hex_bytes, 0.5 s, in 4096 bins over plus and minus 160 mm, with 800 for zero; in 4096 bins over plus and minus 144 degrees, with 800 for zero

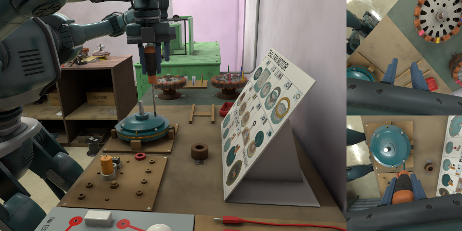R -67 155 758, 0 100 2, 100 0 3, 29. L -53 189 1114, 0 100 0, 89 0 46, 30. Base. Camera 386, -2 36 93, 100 5 0

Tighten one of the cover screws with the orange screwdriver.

8117FC87F8037F97C7FFF800800800800800800BB3800800800
